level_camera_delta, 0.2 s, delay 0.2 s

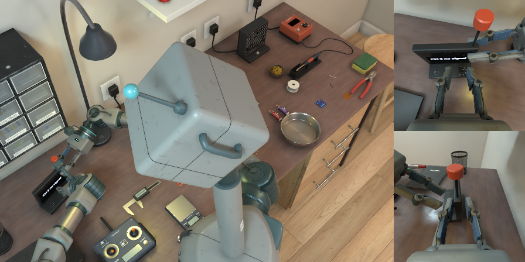R -445 1287 793, -55 35 -76, -81 -1 58, 25. L -420 1293 732, -57 70 43, 60 0 80, 32. Base. Camera 1371, 1 80 60, 100 -1 0

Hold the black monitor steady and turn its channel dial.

R500500500500500500487 L493512515500482501500 B500500500
